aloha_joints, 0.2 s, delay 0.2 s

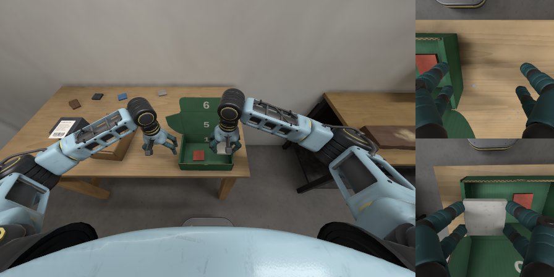R joints 62 29 -72 109 68 -102 -15, 408 -65 1011, -1 -1 -100, 1 100 -1, 50, tips 19 -32 131, 19 34 131, -19 33 131, -19 -33 131. L joints 47 50 -58 114 64 -96 -36, 422 194 974, 1 -1 -100, 1 100 -1, 92, tips 19 54 131, 19 -54 131, -19 -54 131, -19 54 131. Torso joints 807. Base. Head 0 56. Camera 125 1 1494, 56 0 -83, 0 -100 0
[0.814, 0.866, -1.019, 1.991, 1.114, -1.683, -0.623, 0.83, 0.019, 0.054, 0.131, 0.019, -0.054, 0.131, -0.019, -0.054, 0.131, -0.019, 0.054, 0.131, 1.083, 0.509, -1.249, 1.906, 1.190, -1.772, -0.268, 0.45, 0.019, -0.032, 0.131, 0.019, 0.034, 0.131, -0.019, 0.033, 0.131, -0.019, -0.033, 0.131, 0.807, 0.000, 0.000, 0.000, -0.001, 0.978]

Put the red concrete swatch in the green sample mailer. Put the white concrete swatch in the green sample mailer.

[0.788, 0.954, -0.993, 2.016, 1.144, -1.658, -0.672, 0.83, 0.019, 0.054, 0.131, 0.019, -0.055, 0.131, -0.019, -0.054, 0.131, -0.019, 0.055, 0.131, 1.002, 0.353, -1.364, 1.573, 1.041, -1.559, -0.384, 0.31, 0.019, -0.016, 0.127, 0.019, 0.006, 0.123, -0.019, 0.006, 0.123, -0.019, -0.008, 0.125, 0.807, 0.000, 0.000, 0.000, -0.003, 0.976]
